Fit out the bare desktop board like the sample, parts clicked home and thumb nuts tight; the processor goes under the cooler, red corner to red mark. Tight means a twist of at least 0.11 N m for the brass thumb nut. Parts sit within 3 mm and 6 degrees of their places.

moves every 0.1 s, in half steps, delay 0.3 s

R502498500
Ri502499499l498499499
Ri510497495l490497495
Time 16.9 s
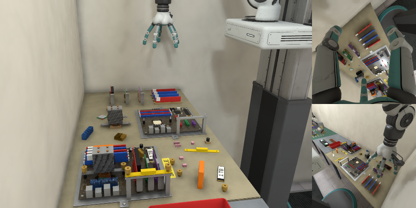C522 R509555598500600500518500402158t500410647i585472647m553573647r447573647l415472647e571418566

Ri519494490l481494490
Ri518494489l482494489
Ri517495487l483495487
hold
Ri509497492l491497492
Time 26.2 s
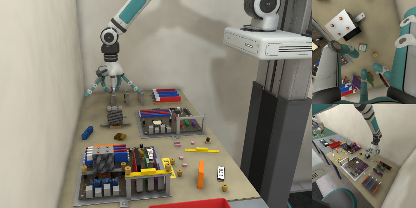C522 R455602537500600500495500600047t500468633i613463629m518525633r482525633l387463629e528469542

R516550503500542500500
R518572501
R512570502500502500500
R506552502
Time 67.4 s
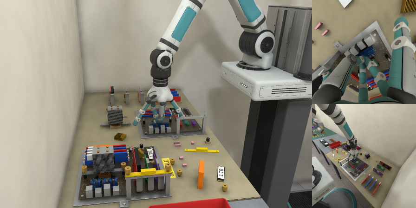C522 R505617503499600500484500599000t500494645i599468640m504504648r492505647l402468641e561473527

Ri506498495m499501500r505499498l497499498
Rt500499500l497499498
Ri508497494m499502500r504499498
hold
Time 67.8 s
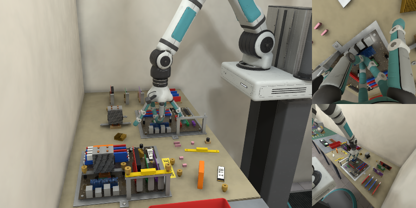C522 R505617503499600500484500599000t500493644i597468642m503503648r491504647l402468641e561473527

Rm499502501l499500499
Ri504499497r504500499
hold
Rt500499500
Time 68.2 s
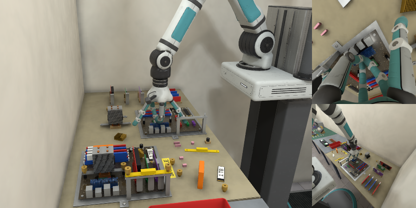C522 R505617503499600500484500599000t500493644i603466638m504504647r491504646l400467639e561473527

hold
R504506502m500502501r503500499
R502480502500500500500
R494452504t500497501i501500499m501505502r501501500l498499499
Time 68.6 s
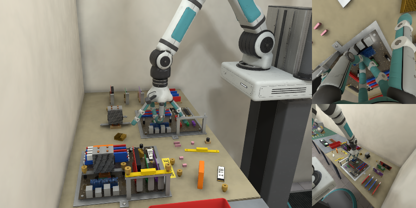C522 R505617503499600500484500599000t500492643i606465635m503504647r491504647l399467638e561473527

R486430507t500487503i503499497m507513502r494510501l494498496
R474430511t500476503i504499497m514523501r487520501l491497493
R458440514t500476501m516523498r486522500l491497492
R439454518t500485500m511515498r491515500
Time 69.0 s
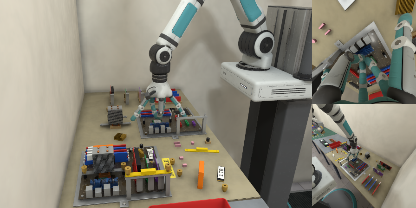C522 R503608503498600500484499599008t500487645i606466636m506509649r491507647l397466637e566469529

R421466521500498498500t500494500i504498496
R409480525t500499500m502502499r499503500
R405490526500498500500t500501500i503499497m500500499r501501500
R405498526m500499500
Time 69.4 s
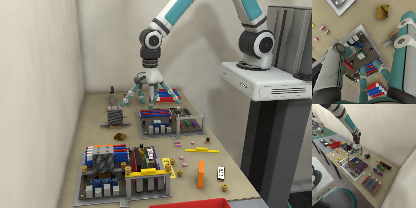C522 R490598507499600500483500599055t500464646i610464632m521530648r478527647l388464630e564469532

R409502525
R419508523t500501500m499499500
R435512519
R458518514500498500500m499499499
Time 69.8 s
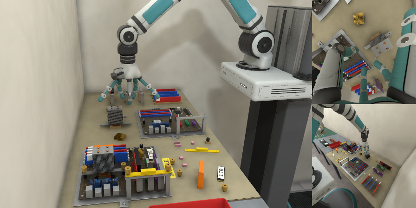C522 R469597512500600500482500598055t500465646i613463629m521530647r479528647l388464629e552478533

R480524507m499498499r501499499
R494522502m500499500r501499500
R500510502
hold
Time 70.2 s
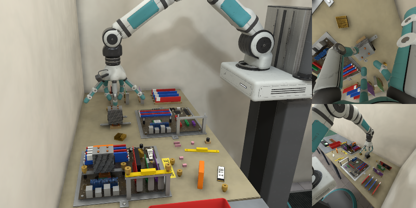C522 R458601515501600500481500598053t500466646i613463629m520528646r479528647l388464629e544486533

hold
hold
hold
R502510502500502500500
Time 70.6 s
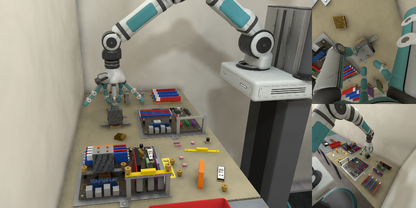C522 R458603515500600500481500598053t500466646i613463629m520528647r480527647l388464629e543487533

R504524502500504500500
R504528502500504502500
R504526502498504502500
R504522502
R502518504
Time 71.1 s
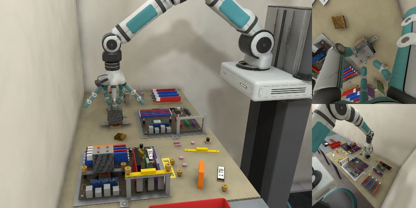C522 R458606515500600500483500599053t500466646i613463629m520528647r480527647l388464629e542488533

hold
Rt500501501m499498500r502498500
R502498502t500504501m497495500r504496500
Rt500505500r504495500
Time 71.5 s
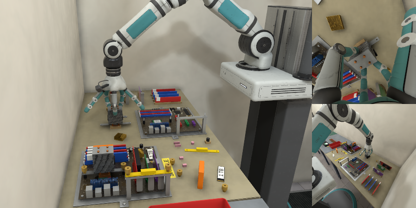C522 R459611515500600500485500599053t500466646i613463629m520528647r480527647l388464629e541490533

Rt500501500m497495500r503495500
Rm496495500r503495500
Rr504495500
Rt500500499m496495499r504495499
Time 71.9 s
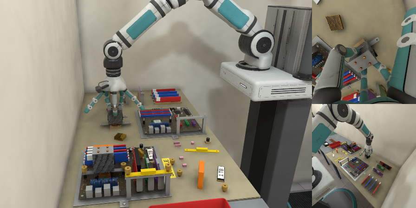C522 R459611515499600500485500599044t500469647i613463629m518524647r483523647l388464629e541490533

Rm496495499r501499499
Rt500507498i499500501m498497499r502496498
Rt500516494i495502504m495492495r506490494l502501502
Rt500523490i494502505m491487491r510484491l504501504
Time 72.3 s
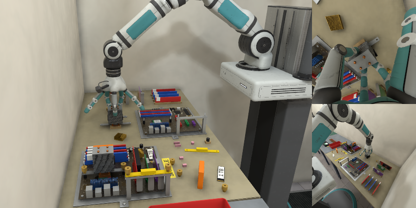C522 R458611515500600500485500599038t500466647i613463629m513519647r486520647l388464629e541490533

Rt500523489i494502505m490484490r511483490l506502505
Ri494502505r510483490l506502505
Ri494502505m492484491l506502505
Ri494502504r508483490l506502505
Ri494502504m493484491l506502504
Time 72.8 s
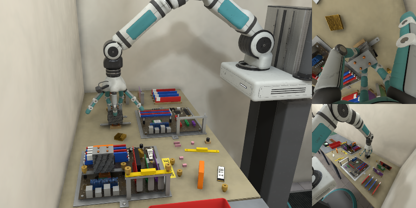C522 R459611515500600500485500599034t500469647i607465634m512519646r488519646l392465633e541490533

Ri494502504l506502504
Ri493502504r507482490l507502504
Rt500523489i493502504l507502504
R502494502i494502503l507502504
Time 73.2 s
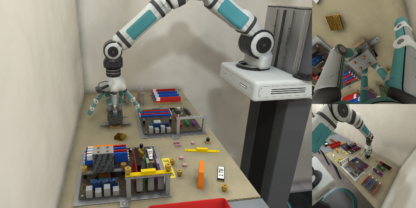C522 R459611515500600500485500599034t500468647i599468640m512518646r489519646l399467639e541490533

R502476502i495502502m494484491l507502503
R506454502
R524440503
R550436504
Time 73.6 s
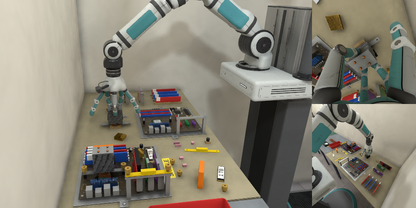C522 R459611515500600500485500599034t500468647i592470644m512518646r488519646l407470643e541489533

R580448505
R604466506m495483492r506481491
R620482507
R622494507
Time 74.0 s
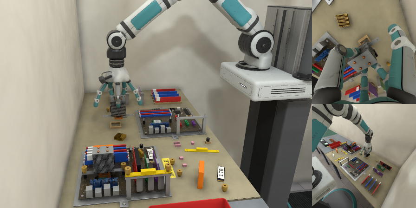C522 R466598515499600500485500599034t500468647i589471645m512518646r488519646l411471645e552478534

R610506508
R592512506502500498500
R560520504
R530526503500500498500m496483491r505481490
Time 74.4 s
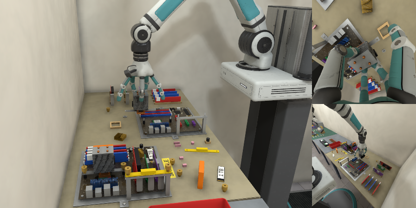C522 R492596516499600500485500599034t500468647i589471645m512518646r488518647l411471645e569466536

R512518504
hold
hold
hold
